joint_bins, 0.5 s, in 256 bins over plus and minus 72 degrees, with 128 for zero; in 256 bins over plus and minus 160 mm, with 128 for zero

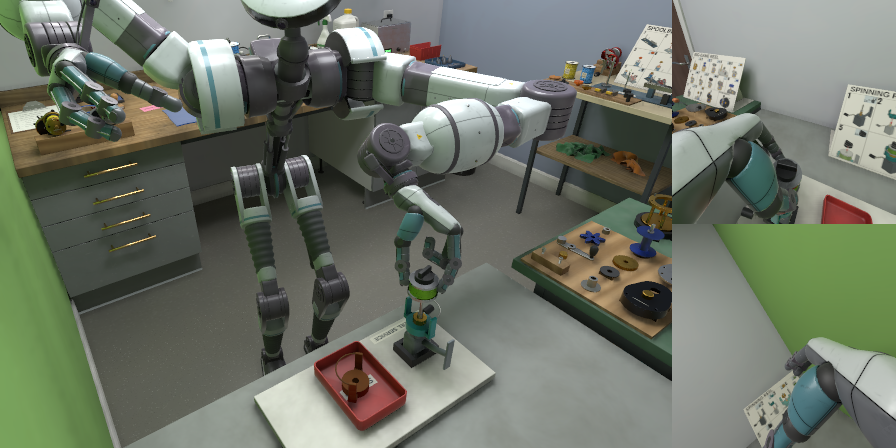R joints 56 140 -25 135 -55 -13 -109, 595 -349 518, 57 73 -38, 82 -54 19, 119, tips 21 -14 152, 30 130 154, 6 130 155. L joints 120 40 -90 126 40 -98 146, 722 52 196, 44 -35 -83, -63 -78 0, 27, tips 21 -24 153, 22 -88 154, 9 -56 79. Torso joints 378. Base. Camera 1271 -335 735, -78 31 -54, 37 93 0

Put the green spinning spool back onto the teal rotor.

128 128 128 128 128 128 128 255 128 128 128 128 128 128 128 128 128 126 128 127 128 126 129 128 25 128 128 128 128 128 128 128 128 128 128 128 128 128
